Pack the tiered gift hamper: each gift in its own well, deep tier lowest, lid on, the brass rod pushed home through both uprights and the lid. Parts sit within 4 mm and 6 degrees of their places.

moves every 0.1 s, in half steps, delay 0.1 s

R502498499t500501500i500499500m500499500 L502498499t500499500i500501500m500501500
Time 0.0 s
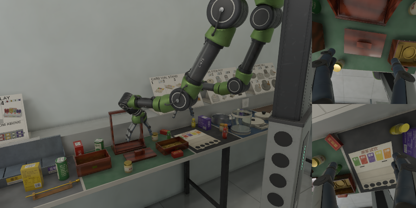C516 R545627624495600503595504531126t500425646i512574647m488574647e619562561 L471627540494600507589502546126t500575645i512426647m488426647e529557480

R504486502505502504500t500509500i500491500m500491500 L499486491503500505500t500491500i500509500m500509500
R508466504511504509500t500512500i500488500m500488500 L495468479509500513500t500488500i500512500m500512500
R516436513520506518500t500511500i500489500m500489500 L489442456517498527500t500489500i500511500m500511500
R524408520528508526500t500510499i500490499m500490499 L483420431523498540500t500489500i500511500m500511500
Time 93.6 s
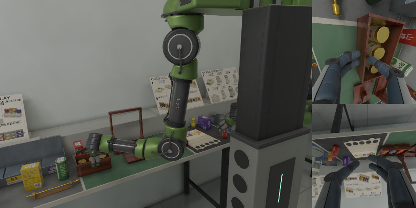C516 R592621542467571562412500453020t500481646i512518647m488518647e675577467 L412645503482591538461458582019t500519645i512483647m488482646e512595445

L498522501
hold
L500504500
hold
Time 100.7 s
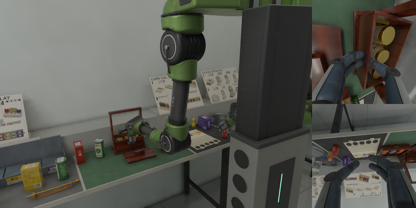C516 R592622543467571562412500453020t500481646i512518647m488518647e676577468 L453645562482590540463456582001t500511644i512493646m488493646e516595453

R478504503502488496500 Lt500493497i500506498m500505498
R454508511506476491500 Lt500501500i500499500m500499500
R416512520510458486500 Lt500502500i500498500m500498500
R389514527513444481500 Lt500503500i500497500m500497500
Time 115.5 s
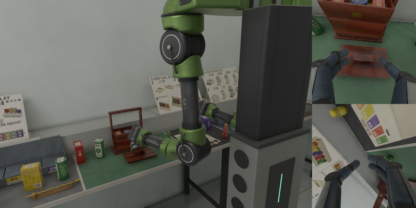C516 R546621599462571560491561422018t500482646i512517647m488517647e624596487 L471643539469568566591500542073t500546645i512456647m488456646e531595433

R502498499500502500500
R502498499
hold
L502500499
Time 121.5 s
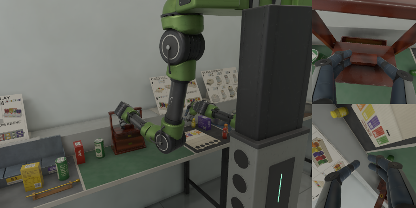C516 R547621599463571560490561422018t500482646i512517647m488517647e624596487 L451619566469568567591501541054t500535645i512464647m488464647e509593457

L482504544
L487504534
L490504527
L494506519
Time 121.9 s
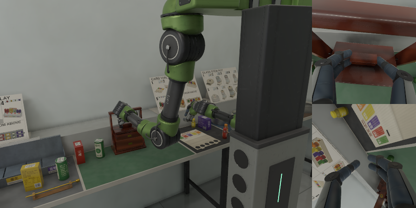C516 R547621599463571560490561422018t500482646i512517647m488517647e624596487 L448620573469568567591501541054t500535645i512464647m488464647e505592462

L497510510
L500514503
L502514499
hold
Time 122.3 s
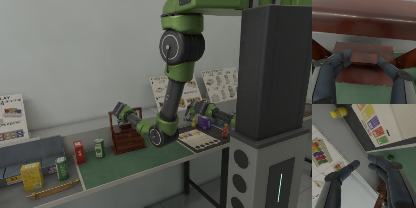C516 R547621599463571560490561422018t500482646i512517647m488517647e624596487 L448622574469567567591501541054t500535645i512464647m488464647e505591463

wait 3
L502500499t500489498i500510498m500510498
Lt500501500i500501500m500501500
Lt500501500i500498500m500498500
Lt500502500i500497500m500497500
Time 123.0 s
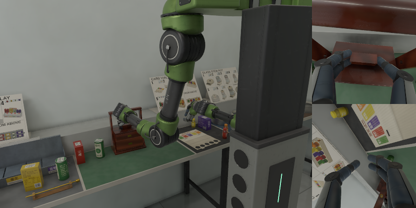C516 R547621599463571560490561422018t500482646i512517647m488517647e624595487 L448623574469567567591501541058t500537645i512462647m488463647e505591463

Lt500503500i500496500m500496500
Lt500506500i500494500m500494500
Lt500506500i500496500m500493500
hold
Lt500502501m500495500
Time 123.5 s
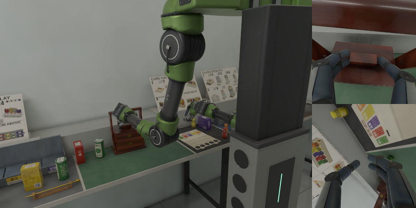C516 R547621599463571560490561422018t500482646i512517647m488517647e624596487 L448623574469568567591501541068t500543645i512457647m488458646e505591463

Lm500496500
L503498493
L507494485
L512488475
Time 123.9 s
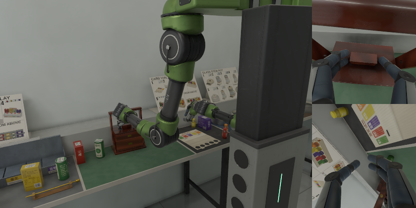C516 R547621599463571560490561422018t500482646i512517647m488517647e624596487 L448623573469568567591501541072t500544646i512457647m488454646e505591463

L515484465m500502501
L517480458m500503500
L519476455
L518480460m500502500
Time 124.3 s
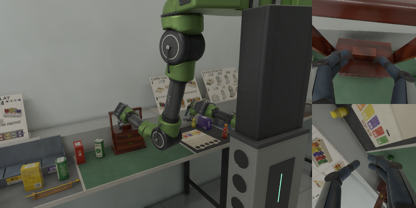C516 R547621599463571560490561422018t500482646i512517647m488517647e624596487 L451620568469568567591501541071t500544646i512457647m488456647e508593458

L512486472
hold
hold
hold
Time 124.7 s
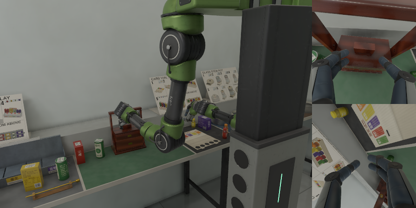C516 R547621599463571560490561422018t500482646i512517647m488517647e624596487 L452619565469568567591501541070t500544646i512457647m488457647e510594456

hold
L501490480498500504500t500492500i500508500m500508500
L494484460495500511500t500488500i500512500m500512500
L469484439492502523500t500488500i500512500m500512500
L440488425488506535500t500488500i500512500m500512500
